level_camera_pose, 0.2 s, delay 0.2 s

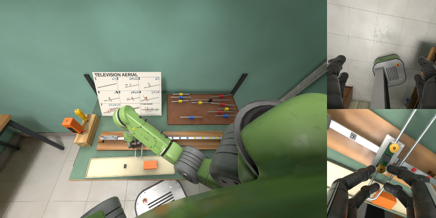R -145 691 257, 3 100 -5, 85 0 52, 20, tips 19 -18 147, 18 18 147, -18 11 144, -18 -11 144. L -484 639 -311, 0 100 0, -15 0 99, 126, tips 18 74 147, 18 -74 147, -18 -74 147, -18 74 147. Base. Head -25 55. Camera 773, 0 82 57, 100 0 0
R464673314503600495585500552020t500500500i500500500m500500500r500500500 L379660172500600500485500599126t500500500i500500500m500500500r500500500 B500500500 E500500

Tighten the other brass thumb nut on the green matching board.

R464673314504600495578500562019t500501500i500499500m500506503r500495502
